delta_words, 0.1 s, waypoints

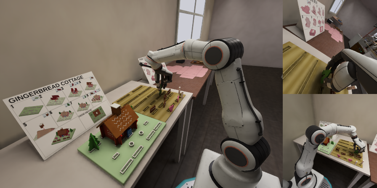R 138 421 925, 2 100 1, 63 -2 77, 28, tips 21 41 177, 34 91 178, 9 89 178, -14 57 94, -30 55 85. Base. Camera 482, -2 46 89, 100 5 0

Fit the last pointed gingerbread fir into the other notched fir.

R up 15 ccw 1 close 17t501508498i499497499m500497499r500500496l501500496 B500500500
